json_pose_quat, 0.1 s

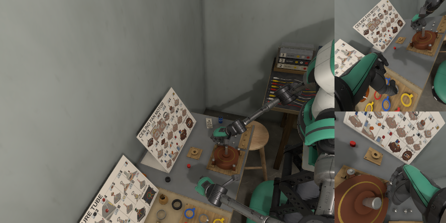R 460 -43 59, -1 0 -100, 97 -23 -1, 3, tips 18 34 106, 18 60 108, 7 45 63, -11 43 56, -22 42 51. L 400 320 188, -11 -14 -98, -82 58 1, 31, tips 16 -15 107, 16 -78 108, 6 -44 75, -10 -40 66, -22 -39 59. Base. Camera 238 836 1235, 37 -62 -70, -91 -39 -13
{"right": {"position": [0.460, -0.043, 0.059], "rotation": [0.001, -0.785, -0.619, 0.005], "gripper": 0.003, "thumb": [0.018, 0.034, 0.106], "index": [0.018, 0.060, 0.108], "middle": [0.007, 0.045, 0.063], "ring": [-0.011, 0.043, 0.056], "little": [-0.022, 0.042, 0.051]}, "left": {"position": [0.400, 0.320, 0.188], "rotation": [0.082, 0.458, -0.884, 0.037], "gripper": 0.031, "thumb": [0.016, -0.015, 0.107], "index": [0.016, -0.078, 0.108], "middle": [0.006, -0.044, 0.075], "ring": [-0.010, -0.040, 0.066], "little": [-0.022, -0.039, 0.059]}, "base": [0.000, 0.000, 0.000]}

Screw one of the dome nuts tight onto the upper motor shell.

{"right": {"position": [0.461, -0.043, 0.058], "rotation": [0.006, -0.612, -0.791, 0.004], "gripper": 0.004, "thumb": [0.018, 0.033, 0.106], "index": [0.018, 0.062, 0.108], "middle": [0.007, 0.044, 0.064], "little": [-0.021, 0.041, 0.051]}, "left": {"position": [0.400, 0.319, 0.188], "rotation": [0.081, 0.458, -0.884, 0.037], "thumb": [0.016, -0.015, 0.108], "little": [-0.021, -0.039, 0.059]}}
